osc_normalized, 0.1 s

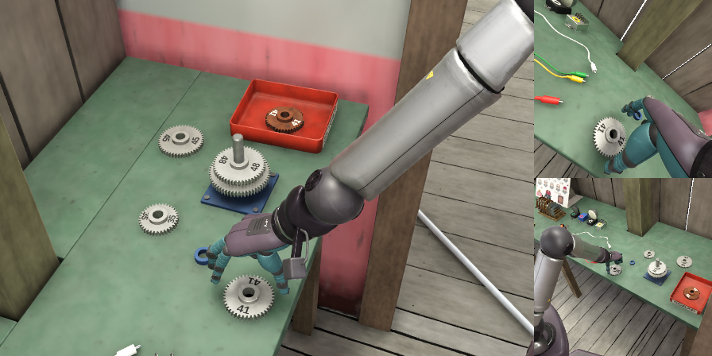R 519 274 50, 1 0 -100, 87 49 1, 93, tips 15 -7 124, 24 101 126, 6 101 125, -10 40 66, -21 40 59. Camera 89 660 841, 51 -50 -70, -71 -70 -1

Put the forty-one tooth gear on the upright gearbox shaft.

[0.000, 0.007, -0.044, 0.000, 0.000, 0.000, -0.94, 0.000, 0.000, 0.000, 0.000, 0.000, 0.000, 0.000, 0.000, 0.000, 0.000, 0.000, 0.000, 0.000, 0.000, 0.000]
